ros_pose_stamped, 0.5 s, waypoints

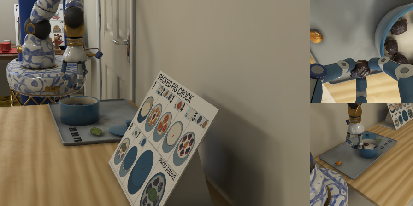R 436 108 914, -1 0 -100, 67 -74 -1, 24, tips 0 -19 147, 18 11 146, -18 10 147. Base. Camera 2337 -142 1341, -93 27 -25, 28 96 1
pose: {position: {x: 0.4364, y: 0.1081, z: 0.9136}, orientation: {x: -0.933, y: -0.361, z: 0.002, w: 0.002}}
gripper: {position: 0.0243}
thumb: {thumb_x: 0.0000, thumb_y: -0.0194, thumb_z: 0.1465}
index: {index_x: 0.0178, index_y: 0.0106, index_z: 0.1464}
middle: {middle_x: -0.0175, middle_y: 0.0101, middle_z: 0.1466}
base: {forward: 0.0000, left: 0.0000, turn_left: 0.000}

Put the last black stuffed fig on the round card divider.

pose: {position: {x: 0.4967, y: 0.1053, z: 0.9128}, orientation: {x: -0.991, y: 0.130, z: 0.002, w: -0.004}}
gripper: {position: 0.0097}
thumb: {thumb_x: 0.0000, thumb_y: -0.0148, thumb_z: 0.1448}
index: {index_x: 0.0131, index_y: 0.0076, index_z: 0.1445}
middle: {middle_x: -0.0125, middle_y: 0.0062, middle_z: 0.1444}
base: {forward: -0.0001, left: -0.0001, turn_left: 0.000}
